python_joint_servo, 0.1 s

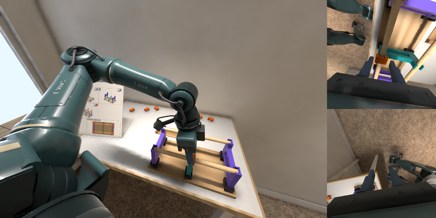R joints 147 72 -123 125 -64 99 126, 322 -300 223, 0 1 -100, -97 -26 0, 39. L joints 119 42 -110 127 -73 66 5, 348 94 140, 5 -21 -98, 97 26 0, 45. Torso joints 313. Base. Head 33 32. Camera 105 49 462, 71 46 -53, 54 -84 0
right.servo_j([2.561, 1.250, -2.141, 2.186, -1.114, 1.722, 2.198])
right.gripper.move(0.039)
left.servo_j([2.078, 0.742, -1.915, 2.224, -1.280, 1.143, 0.081])
left.gripper.move(0.045)
torso.move(0.313)
base.move(0.000, 0.000, 0.000)
head.move(0.573, 0.564)

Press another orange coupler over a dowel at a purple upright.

right.servo_j([2.561, 1.249, -2.140, 2.188, -1.114, 1.721, 2.200])
left.servo_j([2.151, 0.818, -1.870, 2.217, -1.175, 1.271, 0.007])
